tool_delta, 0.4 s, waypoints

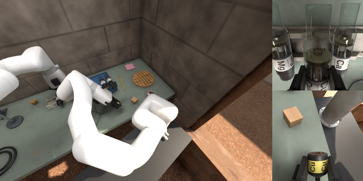R -124 556 342, 69 71 -12, 23 -37 -90, 31. L -467 554 445, 10 99 -9, 86 -3 51, 37. Camera 650, 0 78 62, 100 0 0

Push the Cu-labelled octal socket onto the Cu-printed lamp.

R490479465500537461469 L491543481486500503490
